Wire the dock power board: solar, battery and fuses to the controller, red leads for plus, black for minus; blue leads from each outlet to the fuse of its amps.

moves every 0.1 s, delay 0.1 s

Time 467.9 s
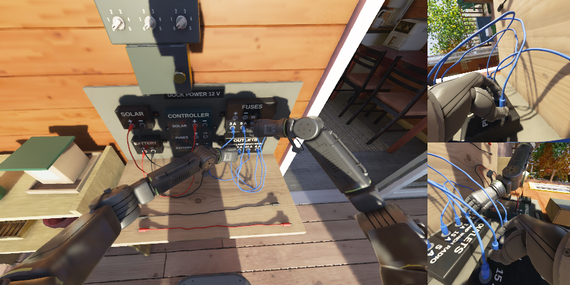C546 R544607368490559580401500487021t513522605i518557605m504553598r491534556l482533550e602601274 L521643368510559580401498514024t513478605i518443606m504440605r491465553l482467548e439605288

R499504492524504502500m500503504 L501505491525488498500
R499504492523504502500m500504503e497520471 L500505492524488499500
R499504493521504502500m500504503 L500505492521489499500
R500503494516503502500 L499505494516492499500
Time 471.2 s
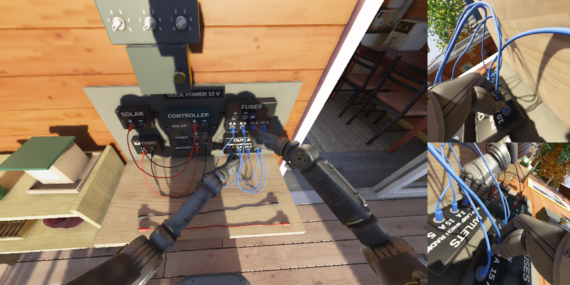C546 R544608366495524597400500495002t514533604i518545605m503548605r491534556l482533550e601610261 L522645365496524597400500496000t512466605i517456605m500453605r491465553l482467548e454624264

Rt499506498m501489495
Rt499508498m501488494
Rt498511497m501487492
Rt498513495
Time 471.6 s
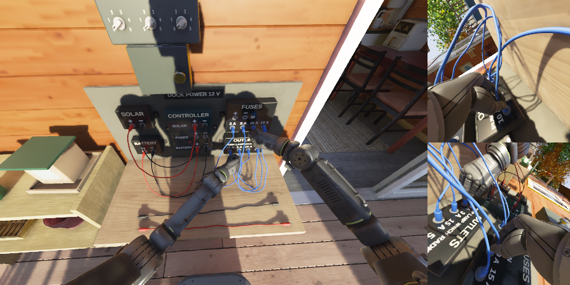C546 R544608366495524597400500495001t514532605i517544605m504547606r491534556l482533550e601610261 L522645365496524597400500496000t512466605i517456605m500453605r491465553l482467548e454624264

Rt498514494m499487492
hold
hold
hold
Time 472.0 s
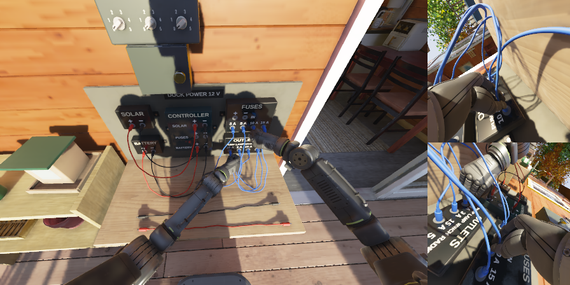C546 R544608366495524597400500495000t512534604i517544605m502545604r491534556l482533550e601610261 L522645365496524597400500496000t512466605i517456605m500454605r491465553l482467548e454624264

hold
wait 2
R499499503t498501500m502499500 L498499501t497498498i501501499m503504498
R498500505m502498499 Lt497497498i501502499m503507497
R498500509t498502499m503497499 L498498502t497495497i501503499m503510495
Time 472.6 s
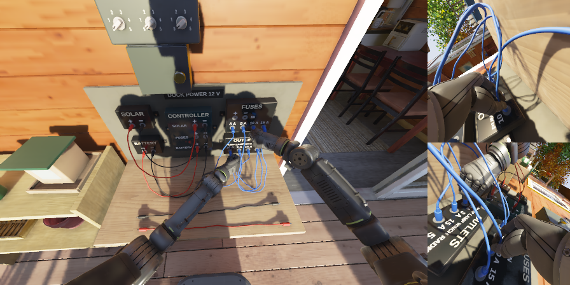C546 R544608366495524597400500494000t513533604i517544605m502545604r491534556l482533550e601610261 L522645365496524597400500496000t512467604i517456604m501453605r491465553l482467548e454624265

R498501512t498504498m502495499 L498499502t498493497i501503499m502513493
R498500514t497507497m502495499 L498499503t498490496m502514492
R499500515t497510496 Lt499487495i499500500m503514492
R500501516 L498500504
